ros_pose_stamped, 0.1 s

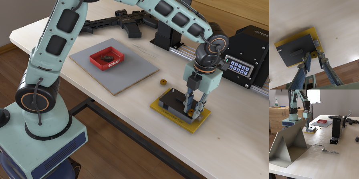R 380 -327 72, 1 1 -100, -11 -99 -1, 24. Base. Camera -205 -543 697, 57 46 -68, 65 -76 4
pose: {position: {x: 0.3802, y: -0.3267, z: 0.0717}, orientation: {x: -0.998, y: 0.057, z: -0.003, w: 0.003}}
gripper: {position: 0.0239}
base: {forward: 0.0000, left: 0.0000, turn_left: 0.000}

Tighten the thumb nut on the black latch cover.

pose: {position: {x: 0.3804, y: -0.3273, z: 0.0699}, orientation: {x: -0.998, y: 0.057, z: -0.003, w: 0.003}}
gripper: {position: 0.0000}
